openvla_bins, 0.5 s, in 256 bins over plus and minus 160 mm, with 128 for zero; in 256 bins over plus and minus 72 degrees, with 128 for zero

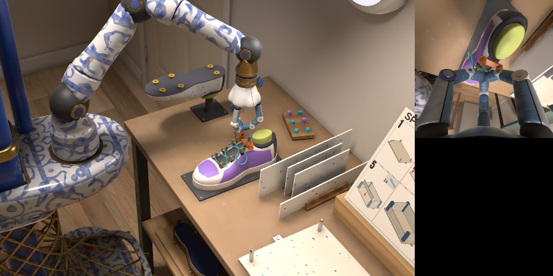R 100 -27 1842, -5 84 54, 48 49 -73, 0, tips 0 -7 133, 5 5 132, -7 5 134. Base. Camera 1313, 2 -76 -65

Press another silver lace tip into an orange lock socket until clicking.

128 128 128 128 128 128 0 128 128 128 128 128 128 128 128 128 128 128 128
